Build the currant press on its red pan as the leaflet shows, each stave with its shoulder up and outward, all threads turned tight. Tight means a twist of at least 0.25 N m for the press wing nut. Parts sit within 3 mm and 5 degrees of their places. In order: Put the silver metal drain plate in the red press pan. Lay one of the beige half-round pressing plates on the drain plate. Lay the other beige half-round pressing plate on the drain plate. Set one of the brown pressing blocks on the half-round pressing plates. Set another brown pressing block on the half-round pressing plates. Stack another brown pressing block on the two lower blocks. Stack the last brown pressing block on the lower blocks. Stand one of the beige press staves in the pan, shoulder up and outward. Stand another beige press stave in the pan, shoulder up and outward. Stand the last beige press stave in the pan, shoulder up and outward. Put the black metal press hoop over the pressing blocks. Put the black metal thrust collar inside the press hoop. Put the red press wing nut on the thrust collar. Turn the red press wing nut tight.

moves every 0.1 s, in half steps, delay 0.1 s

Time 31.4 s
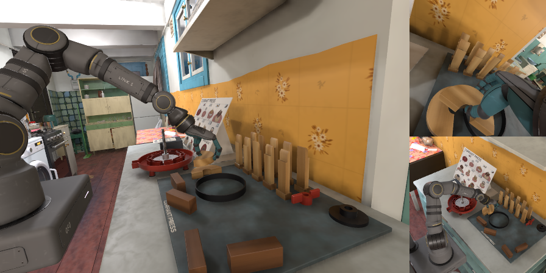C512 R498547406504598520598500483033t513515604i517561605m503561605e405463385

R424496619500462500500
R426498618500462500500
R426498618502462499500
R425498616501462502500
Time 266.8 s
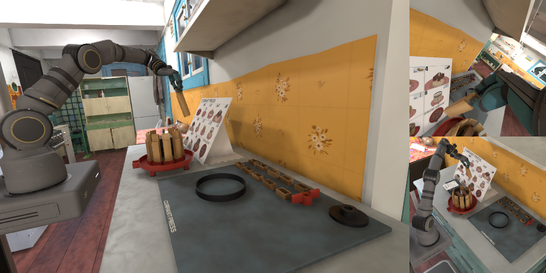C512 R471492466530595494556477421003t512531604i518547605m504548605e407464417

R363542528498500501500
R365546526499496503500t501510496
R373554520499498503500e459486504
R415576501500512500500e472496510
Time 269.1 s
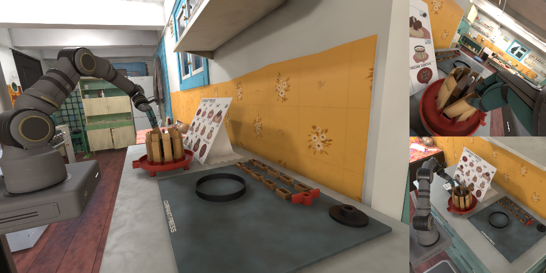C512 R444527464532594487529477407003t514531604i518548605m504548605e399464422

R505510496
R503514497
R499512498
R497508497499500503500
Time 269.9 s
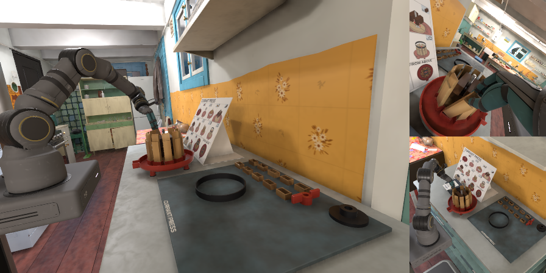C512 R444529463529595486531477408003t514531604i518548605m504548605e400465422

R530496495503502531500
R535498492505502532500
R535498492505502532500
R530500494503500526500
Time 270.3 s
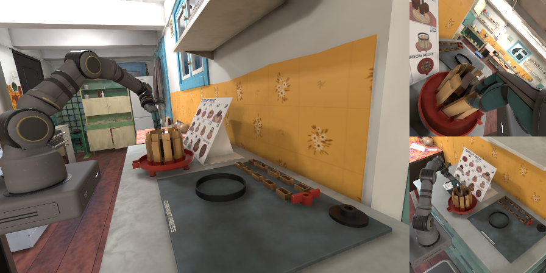C512 R448529463512598485533482407003t514531604i518548605m504548605e404467422

R522502496503500520500
R514504497
hold
hold
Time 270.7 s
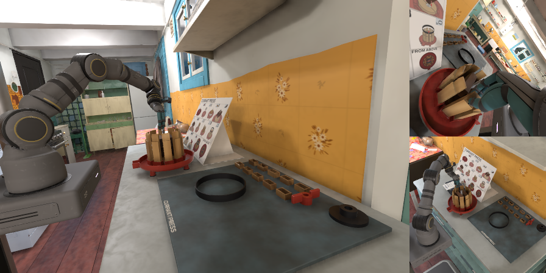C512 R452529462499599487534488407003t514531604i518548605m504548605e408470422

R501500497
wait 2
R501506497
R501512497
R501518497
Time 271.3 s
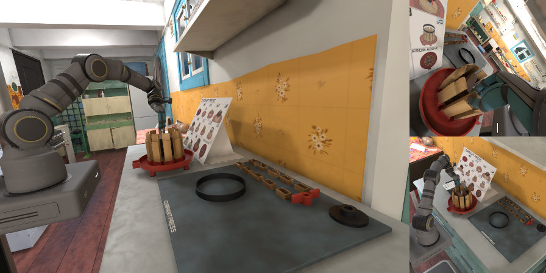C512 R452530462499599487534488407003t514531604i518548605m504548605e408470422

R502518499
R502514499
hold
hold
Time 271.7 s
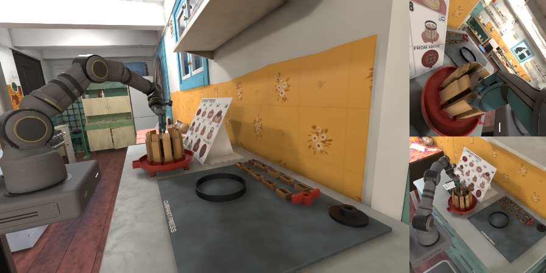C512 R452533462499599487534488407003t514531604i518548605m504548605e408471423

hold
Rt500507498i499496499m500497499
Rt500502499i500499499m500499499
Rt500499500i500501500m500501500
Rt500499500i500501500m500501500
Rt500498500i500502500m500502500
Rt500498500i500503500m500503500
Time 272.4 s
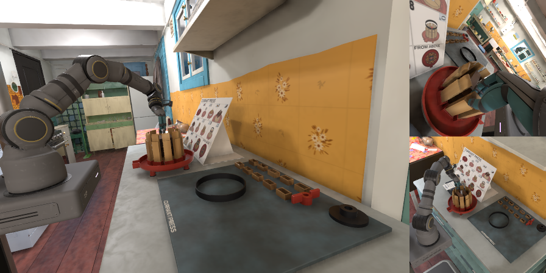C512 R452533462499599487534488407006t513530604i518549605m504549605e408471423

Rt500495500i500505500m500505500
hold
Rm500503500
hold
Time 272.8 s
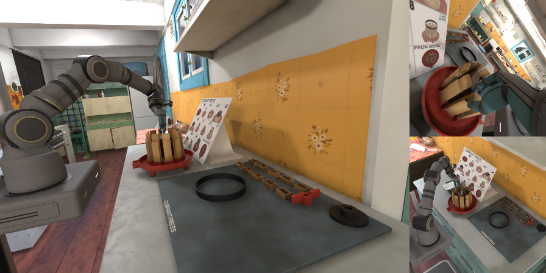C512 R452533462499599487534488407015t513525604i518554605m504554605e408471423

R501496497
R501480497
R501458496501496502500t499499500
R507432489501482502500
R520420478503464501500
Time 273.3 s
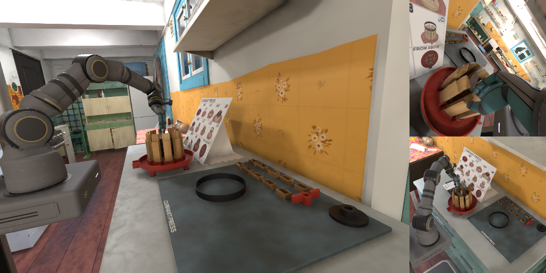C512 R452531462499599487535488407017t513525604i518554605m504554605e408470422

R548440451504448501500
R575472426504440501500
R596504406504440501500
R602520399504442501500
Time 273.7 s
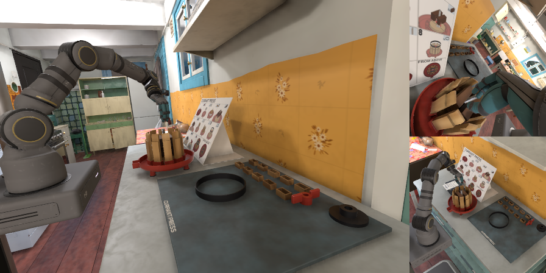C512 R458521456501599489557491418017t512524604i518554605m504554605e405460413

R603526397504446501500
R603530397504448501500
R603530397503448501500
R604530399503446501500
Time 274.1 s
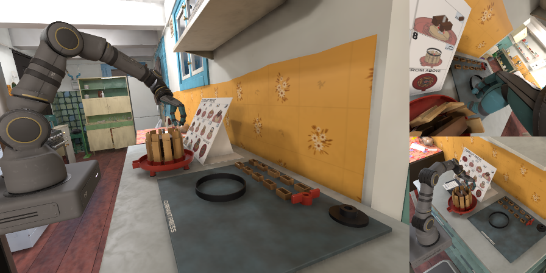C512 R476524439503600492580493441017t512524604i518554605m504554605e403453400

R604530399503446503500
R606530398505448502500
R606532398505448502500
R606532398505448502500
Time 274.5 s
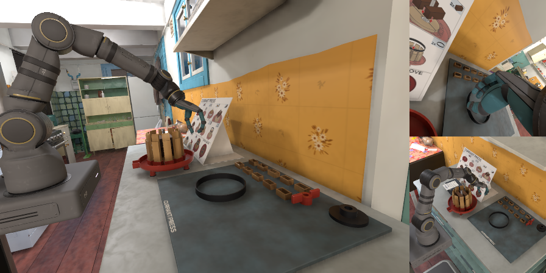C512 R493530423503600495595495468017t512524604i518554605m504554605e405452393

R606534398503446503500
R606538398503444503500e580542416
R601550404503440503500e590562389
R593562411505436502500
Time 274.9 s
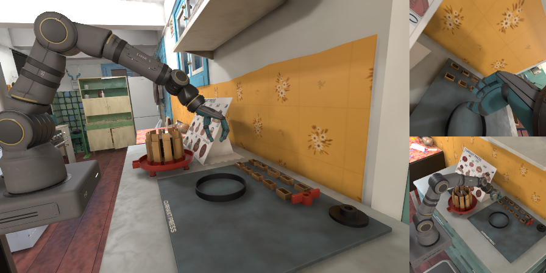C512 R510535406502600497600498499017t512524604i518554605m504554605e415456384

R569582432505436502500
R544596457505440502500
R518590481504454501500
R506572494503470501500
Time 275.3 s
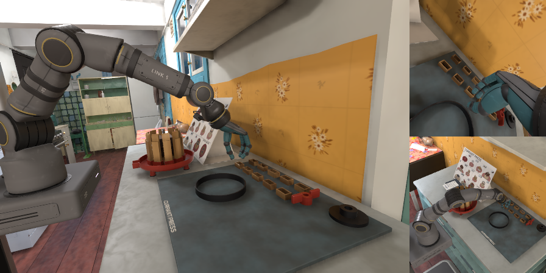C512 R522548394500600498594500535017t512524604i518554605m504554605e429471364

R502542499
hold
hold
hold
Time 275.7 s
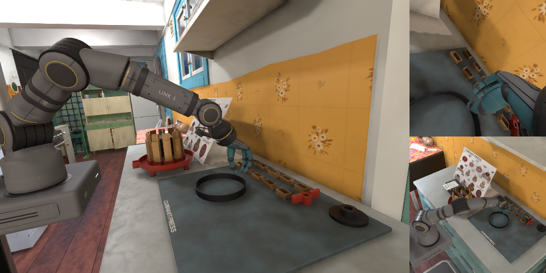C512 R523558393500600499588500547017t512524604i518554605m504554605e433479359

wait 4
R498500501
hold
hold
hold
R500512500500498500500
R502526499
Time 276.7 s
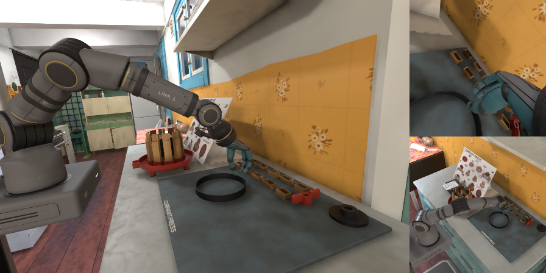C512 R523558394500600500588500547017t512524604i518554605m504554605e433478359

R502538499
R503538501502500499500
R501524502
hold
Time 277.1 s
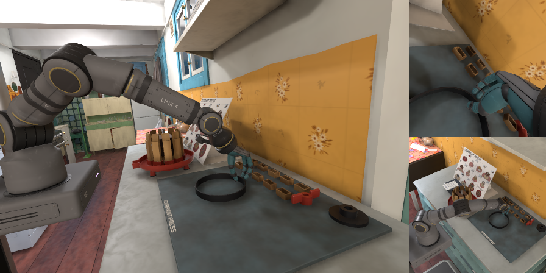C512 R523563394500600500588500548017t512524604i518554605m504554605e434481358

R500502500
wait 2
Rt500504500i499495500m500495500
hold
Rt500504500i500495500m500495500
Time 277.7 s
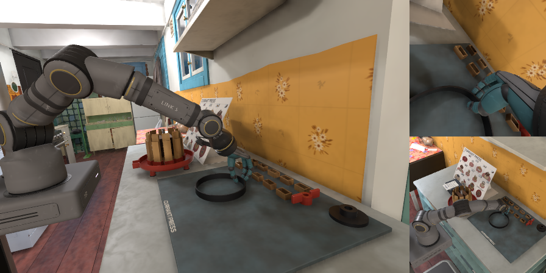C512 R523564394500600500588500548016t512525604i518554605m504554605e435482358

Rt500504500i500495500m500495500
Rt500504500i500495500m500495500
Rt500504500i500495500m500495500
Rt500504500i500494500m500495500
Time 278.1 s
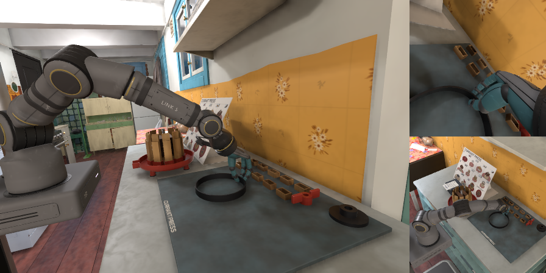C512 R523564394500600500588500548005t513530604i518547606m504547605e435482358

Rt500504500m500496500
R500490500t500504500i500500499m500499499
R499474498t501512495i499491496m500496497
R500454500t503524488i498483492m501492495
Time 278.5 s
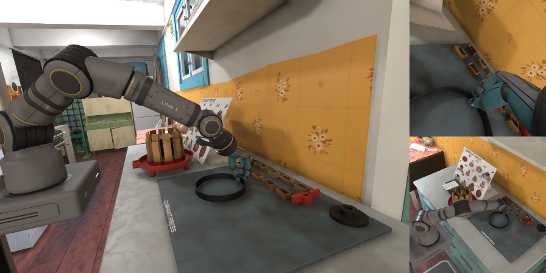C512 R523564394500600500588500548000t513532605i518544606m503544606e435482358

R500436500t505533480i498476487m501488493
R500420506
R501406515498504501500
R500392530499508503500
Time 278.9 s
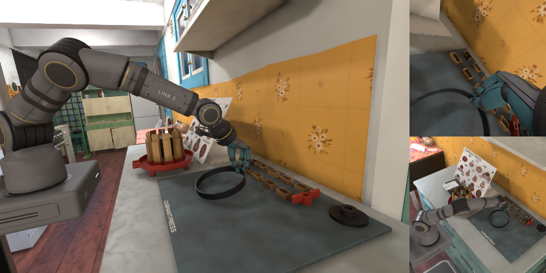C512 R523555394500600500588500548000t513533604i517542605m503542604e432478358

R499382545499512503500i498479488m501490495
R488382560499518504500
R471390572498526505500e464442560
R448404580496534508500
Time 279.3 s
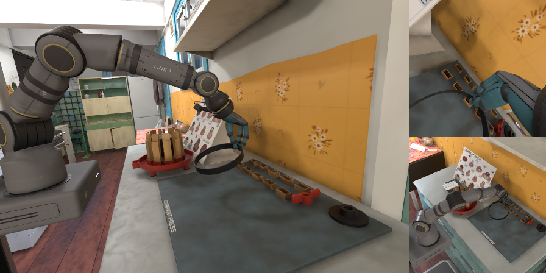C512 R523537400499600500591501542000t513533604i518541605m506543605e428469365

R431420586497542510500t506533480i498481489m498488493
R417434589497546510500
R409446590498550511500
R404454588498550511500
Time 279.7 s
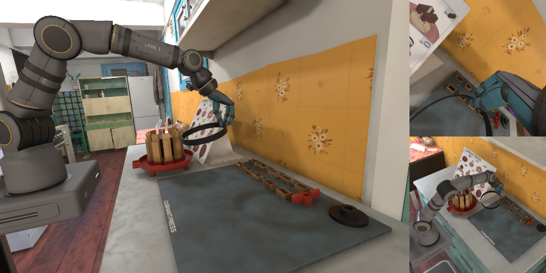C512 R513522414495600499598505521000t511533604i517540605m503543605e419459377

R403458586500550511500m502490495
R401464585500550511500
R396472582502548510500
R394490570502540510500
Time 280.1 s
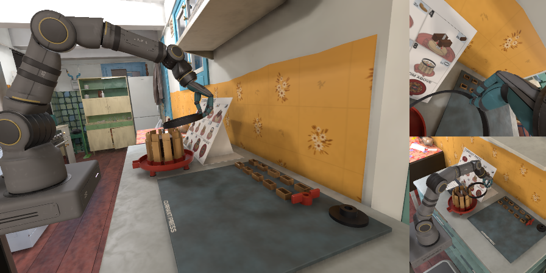C512 R496515429489599501599511492000t512533604i517541605m502542605e410453386

R394512553501530508500
R410528534500518506500
R435536519499510504500
R462530507
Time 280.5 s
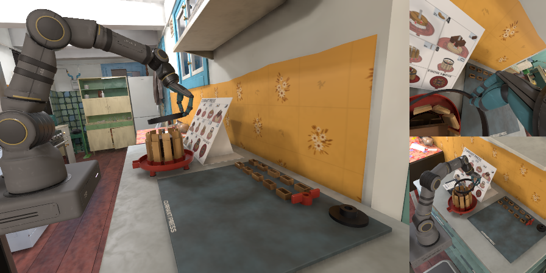C512 R479515440486599504595514473000t512533604i517541605m502541605e403451390

R484518502
hold
hold
hold
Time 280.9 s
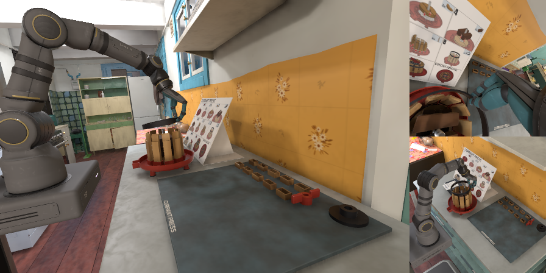C512 R474519441486599504595515471000t512533604i517541605m502541605e401450390

R499498498501500502500
hold
R503506497501502504500
R508518497
R509528497503502503500
R508534497
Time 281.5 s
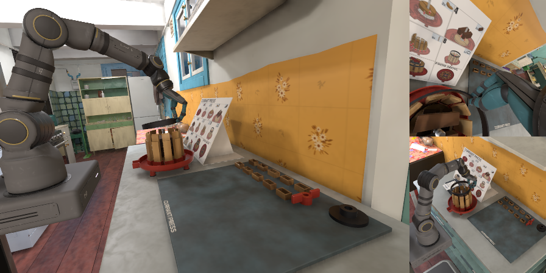C512 R474520441484599505594516471000t512533604i517541605m502541605e402450390

R503534497
R501534497
R501530497501500502500
R502528499501500504500
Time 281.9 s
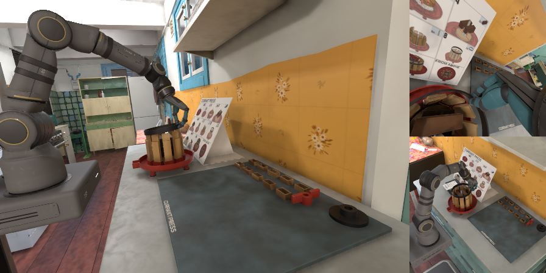C512 R475526441484599506594517470000t512533604i517541605m502541605e403451391

R502526499502500506500
R502526499503500509500
R501524497503500509500
R503522497503500509500t505534479m503491494
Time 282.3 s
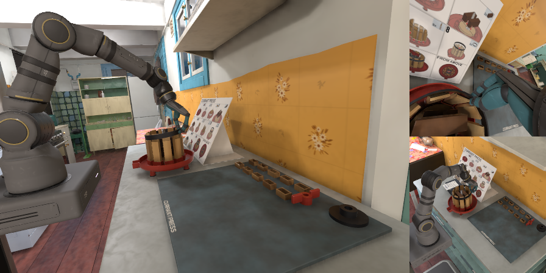C512 R475531441482598506594519471000t512533604i517541605m502541605e406452391

R503516497503500508500
hold
hold
hold
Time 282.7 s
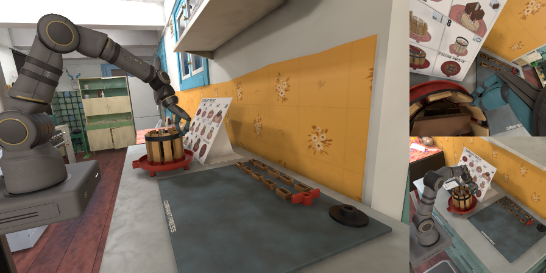C512 R475535441477597508593524471000t512533604i517541605m502541604e408453391

R500500500t504527486i499485492m503492495
Rt501510497i500495498m501498499
Rt500499500i500501500m499500500
R499500498500500500500t500499500i500501500m496500500
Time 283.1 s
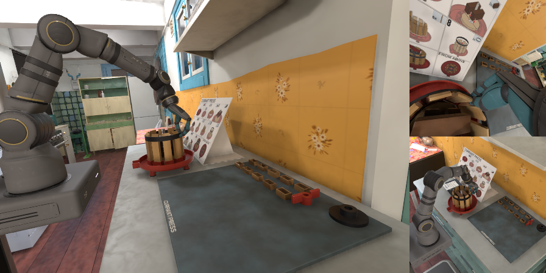C512 R475535441477597508593524471000t512532604i517542605m505542605e408453391

Rt500499500i500502500m498502500
Rt500499500i500502500m499503500
R502500499t500495500i500507500m499508500
Rt500489499i500512500m500512500
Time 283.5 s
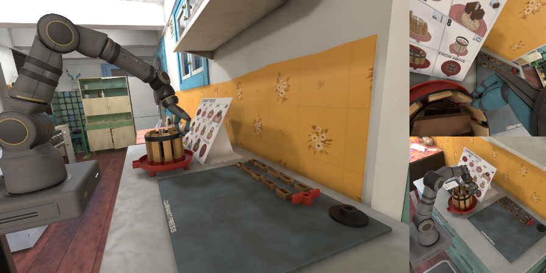C512 R475535441477597508593524471001t512530605i518544605m501544605e408453391

R502500499t501489499i500510500
Rm501506500
Rt501499500m502502500
Rt500503500
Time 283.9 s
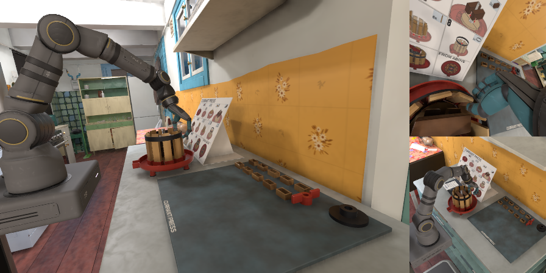C512 R475535441477597508593524471022t513520604i518555605m501555605e408453391

R501496497
R501480497
R501460497
R500444500
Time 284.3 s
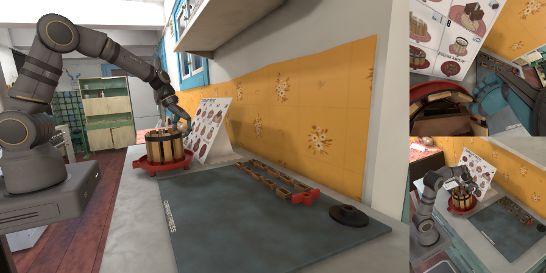C512 R475533441477597508593524471020t513523604i518555605m503555605e408453391

R500444500
R500460500
hold
hold
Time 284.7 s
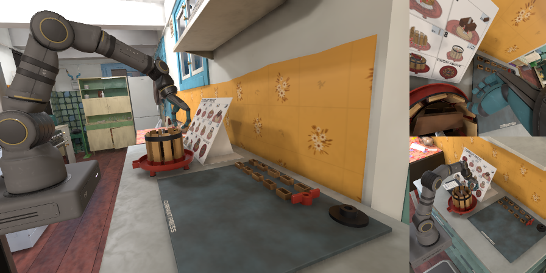C512 R475525441478597508593524471020t513523604i518555605m503555605e405452390

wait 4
R501500497
hold
hold
R519504495501500497500t500493500i500507500m501507500
R540510492504500494500t500488500i500512500m501512500e524510496
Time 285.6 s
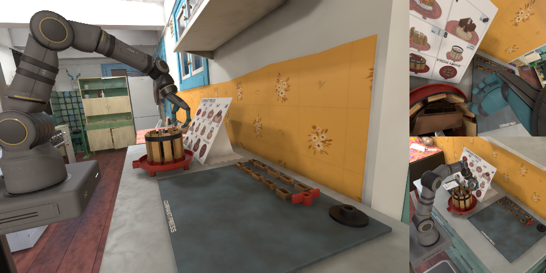C512 R475525440477597508593524471020t513523604i518555605m503556605e405452390

R572518487507498491500
R597526480510498486500
R617530477513498483500
R627534475515498482500
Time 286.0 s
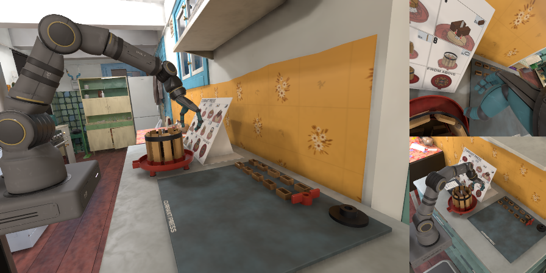C512 R487528439483598512594520473043t513512604i518567605m504567605e410454390

R633534473517496481500
R635536473517496481500
R635536473516496479500
R635538473516498479500
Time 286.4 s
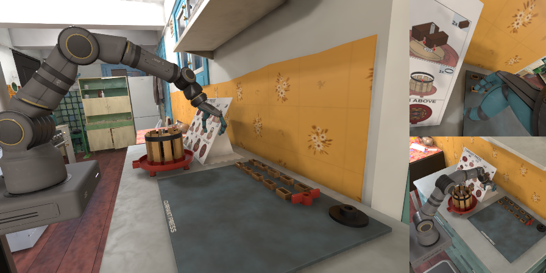C512 R509534435492598520596513476044t513511604i518567605m504567605e422461389

R634542475516496479500
R630550477517496481500
R615562478515496482500
R595572481514498484500
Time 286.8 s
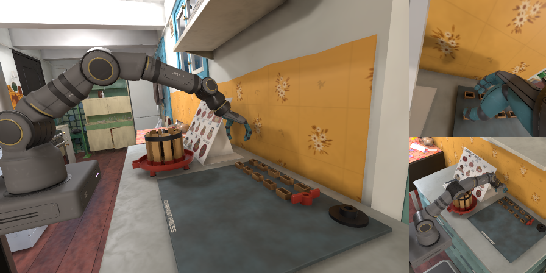C512 R531541431501596529598505479044t513511604i518567605m504567605e434475388

R563570486
R536558493
R516536498
R506518500501500497500
